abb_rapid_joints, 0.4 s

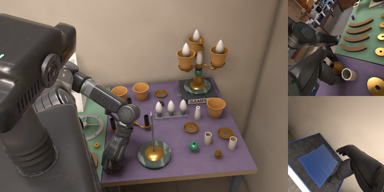R joints 18 108 19 88 107 -90 4, 338 -518 510, 0 0 -100, 100 0 0, 96, tips 15 -12 123, 21 106 124, 4 106 125, -13 107 122, -28 104 102. L joints 18 78 -56 128 93 -79 -108, 135 286 24, 0 0 -100, 87 50 0, 58, tips 15 -10 125, 24 -84 126, 6 -84 125, -10 -40 66, -22 -39 60. Torso joints 378. Base. Camera 91 -308 811, 24 74 -62, 93 -37 -8
T_ROB_R: MoveAbsJ [18.0,108.1,19.2,87.6,107.2,-89.7,3.6], vmax, fine, tool0;
T_ROB_R: g_MoveTo 96.0;
T_ROB_R: Set_thumb [14.9,-12.0,123.1];
T_ROB_R: Set_index [21.1,105.6,124.2];
T_ROB_R: Set_middle [3.9,106.3,125.3];
T_ROB_R: Set_ring [-12.6,106.7,121.6];
T_ROB_R: Set_little [-28.2,104.4,102.2];
T_ROB_L: MoveAbsJ [18.4,77.5,-55.6,128.5,93.4,-78.8,-107.9], vmax, fine, tool0;
T_ROB_L: g_MoveTo 58.3;
T_ROB_L: Set_thumb [15.3,-10.5,124.6];
T_ROB_L: Set_index [23.8,-84.0,125.6];
T_ROB_L: Set_middle [6.0,-83.6,125.1];
T_ROB_L: Set_ring [-9.8,-40.3,66.0];
T_ROB_L: Set_little [-21.6,-38.9,59.8];
Set_torso [378.3];
Set_base [0.0,0.0,0.0];

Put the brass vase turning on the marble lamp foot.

T_ROB_L: MoveAbsJ [18.2,77.2,-55.7,128.1,93.1,-78.7,-108.1], vmax, fine, tool0;
T_ROB_L: g_MoveTo 58.7;
T_ROB_L: Set_thumb [15.4,-10.2,124.6];
T_ROB_L: Set_index [23.8,-84.2,125.6];
T_ROB_L: Set_middle [6.0,-84.0,125.2];
T_ROB_L: Set_ring [-9.9,-40.3,66.1];
T_ROB_L: Set_little [-21.4,-38.9,59.8];
Set_base [0.1,0.0,0.0];
